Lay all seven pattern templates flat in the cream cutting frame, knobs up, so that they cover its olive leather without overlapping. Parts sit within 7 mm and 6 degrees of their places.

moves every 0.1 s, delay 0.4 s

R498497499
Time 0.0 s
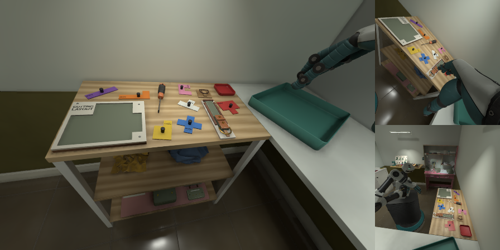C542 R563522299500600500451500587096t515488623i521606624m504606625r487607622l472604602e625526243 E469529

hold
Re502508515
R499498498e503513525
Re502515531
Re500514530
Re499510523
Re499505514
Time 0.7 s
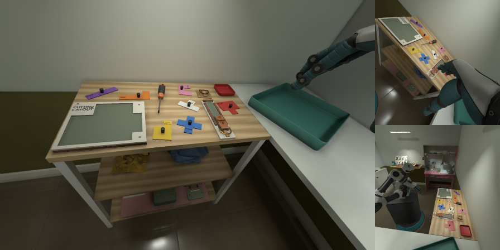C542 R563523299500600500451500587096t515488623i521606624m504606625r487607622l472604602e625529248 E469529

hold
hold
R499496498e500501504
R499493498e500499505
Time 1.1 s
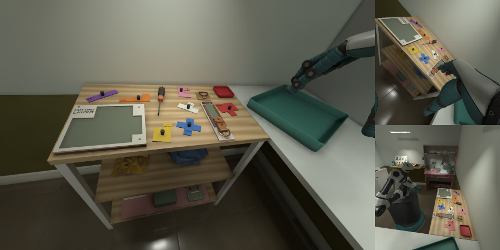C542 R562524300500600500451500587096t515488623i521606624m504606625r487607622l472604602e625534256 E469529

R499489497e500496507
R499484497e500493512
R498480497501500500500e499492518
R498476498e498488520
R499471496501500500500e503476498
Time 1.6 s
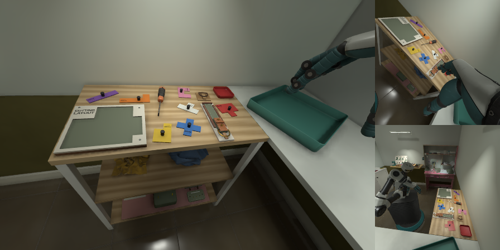C541 R562525300500600500450500587096t515488623i521606624m504606625r487607622l472604602e625535257 E469529

R501463491502500501500e510454456
R504456485504500502500e510445435
R505459484504500502500e506462462
R503466488504500502500e505481494
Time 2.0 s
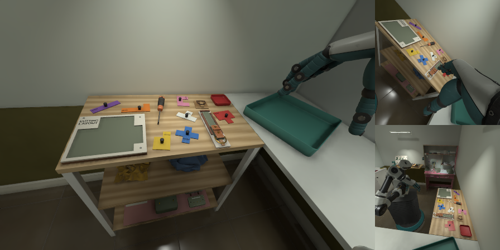C539 R559526305499600501450499586096t515488623i521606624m504606625r487607622l472604602e622540267 E469529

R503470493503500502500e505487505
R503469493503500502500e505482498
R503469490e504479493
R498472496e503474496
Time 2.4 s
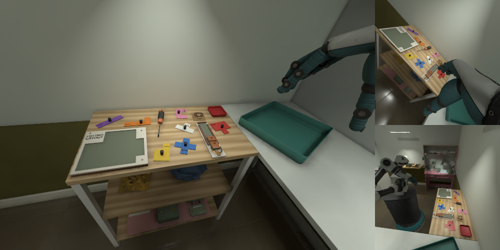C536 R559524306497600506449493586096t515488623i521606624m504606625r487607622l472604602e622533255 E469529

R491482509497500498500e500472511
R486490519495500496500e498472521
R485492521494500496500e497469518
R488488515496500498500e499475516
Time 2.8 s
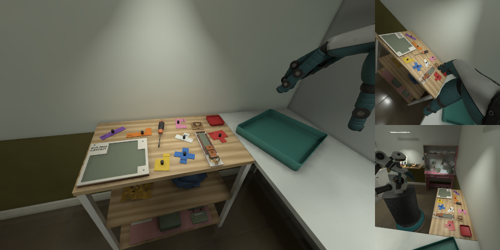C534 R557523308495600509449490586096t515488623i521606624m504606625r487607622l472604602e621534255 E469529

R493482506498501499500e500473505
R496478501e501477503
R498476499500500500500e502481505
R497477500e502485509
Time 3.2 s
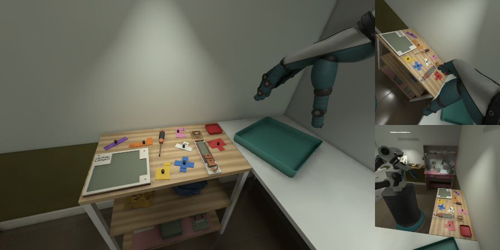C533 R551530319500600501449499586096t515488623i521606624m504606625r487607622l472604602e618531264 E469529

R497478501e502482505
R496478501e501479501
R496476500e501473495
R497476500e501476499
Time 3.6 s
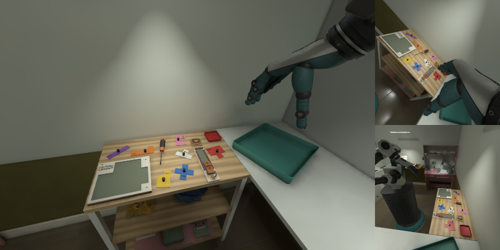C531 R548532323500600500449499586096t515488623i521606624m504606625r487607622l472604602e616531268 E469529

R497476500e501476499
R497478501e501481504
R497478501e501479502
R496479501e501484507
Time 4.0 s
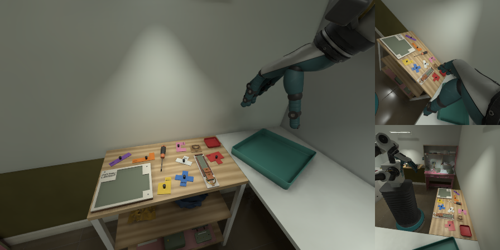C530 R546533326500600500449499586096t515488623i521606624m504606625r487607622l472604602e615529267 E469529

R497478501500500499500e501482505
R497478501e501483507
R497477501e501481505
R496477500e501481504
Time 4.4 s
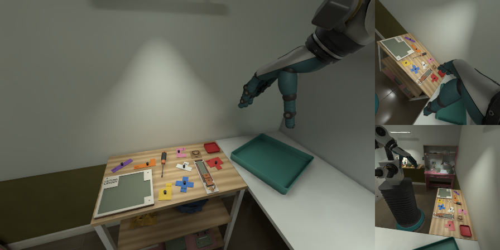C529 R545533328500600500448499586096t515488623i521606624m504606625r487607622l472604602e614528268 E469529

R496477501e501482506
R496479501e502491515
R496482501e502507532
R497487501e501509529
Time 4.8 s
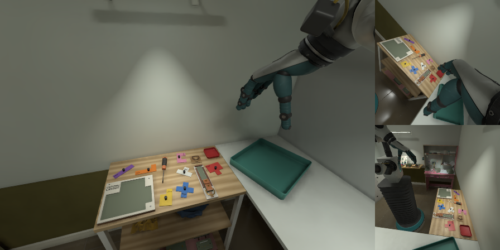C529 R544534329500600500448500586096t515488623i521606624m504606625r487607622l472604602e613528269 E469529

R496492502499500500500e500503515
hold
R497496499
hold
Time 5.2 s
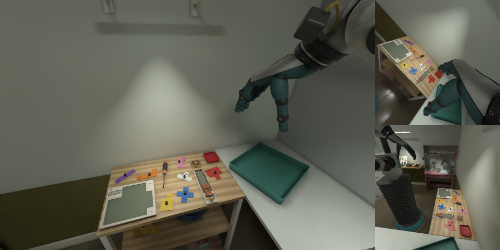C528 R544536330500600501448500586096t515488623i521606624m504606625r487607622l472604602e613535278 E469529

hold
hold
R497497501 B501500502
B504501512
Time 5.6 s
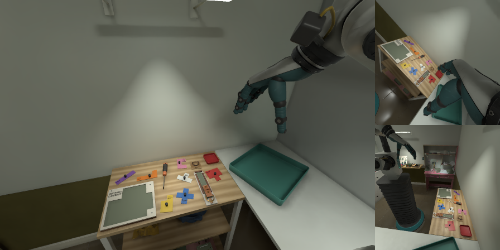C528 R544537330500600500449501586096t515488623i521606624m504606625r487607622l472604602e613534276 E469529

B509501529
B515502547
B519503560
B522504568
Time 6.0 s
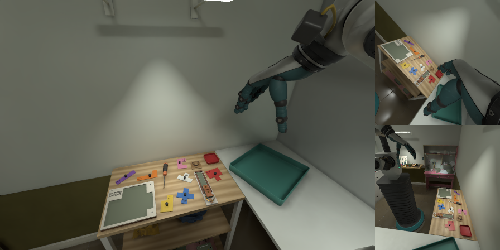C528 R544536330500600500448500586096t515488623i521606624m504606625r487607622l472604602e613534278 E469529

B522504569
B521504564
B517503555
B512502539
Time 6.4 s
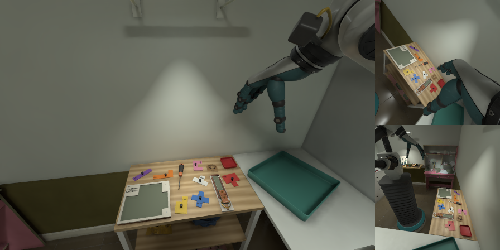C528 R543537331500600499448501586096t515488623i521606624m504606625r487607622l472604602e615534273 E469529

B507501522
hold
hold
hold
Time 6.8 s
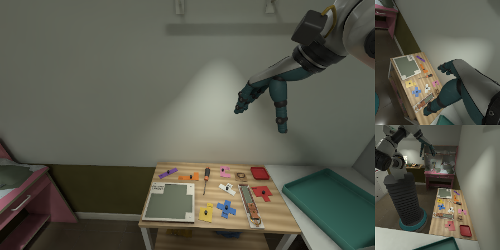C528 R544537330501600499448501586096t515488623i521606624m504606625r487607622l472604602e614534275 E469529

hold
hold
hold
hold
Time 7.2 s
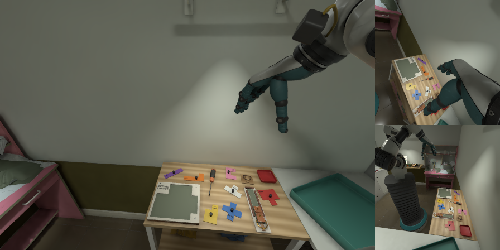C528 R544536330500600500448500586096t515488623i521606624m504606625r487607622l472604602e613534277 E469529

Rr500498500
Ri501500500m501500500r500475500l501490505
Ri502500500m502500500r501445484l504460505
Ri502500500r502442458l507438483
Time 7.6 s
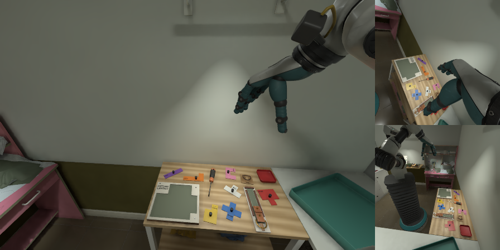C528 R544537330500600500448500586096t515488623i521606624m504606625r487607622l472604602e614534277 E469529

Rr502464448l506450456
Rr501489463l503478457
Rr501499485l500499478
Rl500500494
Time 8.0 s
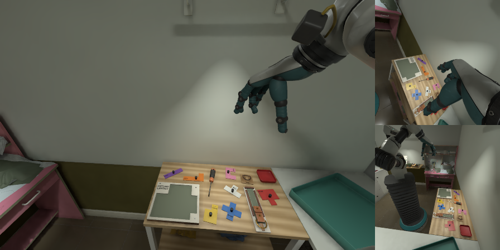C528 R544536330500600500448500586096t515488623i523605624m506606625r488551603l476560605e613534277 E469529

Rr500500499l501500498
R496497503l501500498
R496497508500501502500
R495496515500503503500l500500498
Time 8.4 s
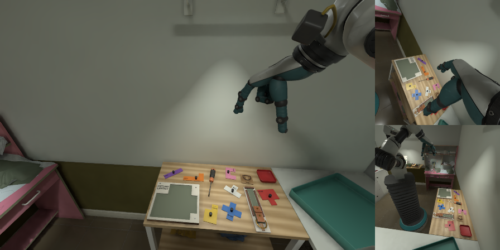C528 R544536330500600500448500586096t515488623i523606624m506606625r490540567l478538563e613534277 E469529

R494497523499505505500
R494498530499507506500
R493500537499508508500
R495503545498510508500
R497508552498512509500
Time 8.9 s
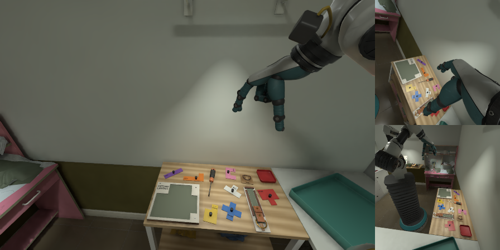C528 R543536334497600500451499587096t515488623i523606624m506606625r490540566l479539561e613535280 E469529

R500514557498515510500
R503523562497517510500
R508533566496519509500
R513543566496520508500
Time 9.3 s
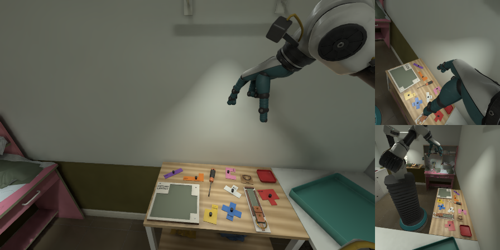C528 R542538350486599498462497593096t515488623i523606624m506606625r490540566l479539560e610538289 E469529

R519553564496522506500e492529518
R526563559496523504500e492529514
R534574553496524502500e491534512
R540582545496525500500e493542509
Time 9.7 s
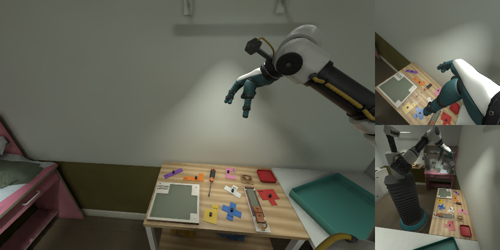C528 R544550375471596498486498599096t515488623i523606624m506606625r490540566l479539560e606549300 E469529

R548588536496526498500
R554590524496524496500
R558593511496523493500
R559589498496521491500
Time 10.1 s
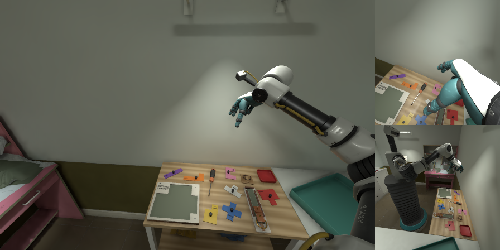C528 R556577398466594501518505598096t515488623i523606624m506606625r490540566l479539560e603562305 E469529

R559584487496519490500
R559579479496517489500
R554569474497514489500
R549559470497511490500
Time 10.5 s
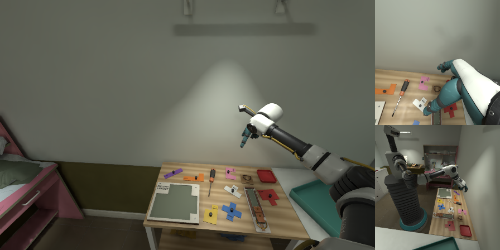C528 R579615407473596505549509586096t515488623i523606624m506606625r490540566l479539560e601578302 E469529

R542548470496509491500
R535537472497507492500
R527529476497505493500
R519519482498503494500
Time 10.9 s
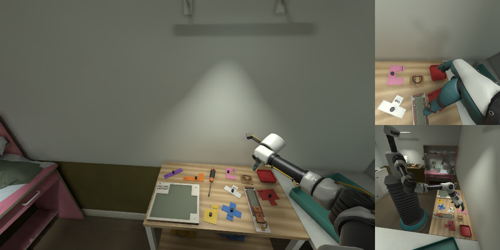C528 R605650397489599504570505572096t515488623i523606624m506606625r490540566l479539560e601588296 E469529

R510510489
hold
hold
hold
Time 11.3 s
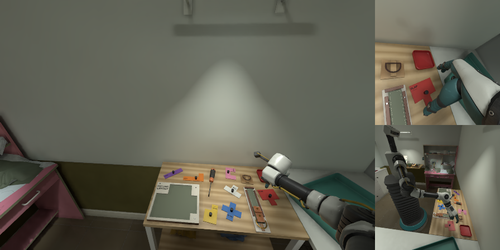C528 R617662388498600501575501566096t515488623i523606624m506606625r490540566l479539560e602593291 E469529

hold
hold
R498497498
R498496497
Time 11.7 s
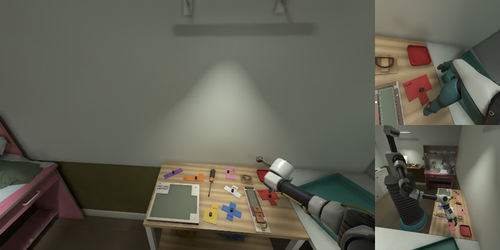C528 R619664387500600500575500566096t515488623i523606624m506606625r490540566l479539560e602593291 E469529

hold
hold
hold
R499505500t500506501i500490501m500493500
R499514500t500512501i500485501m500488500
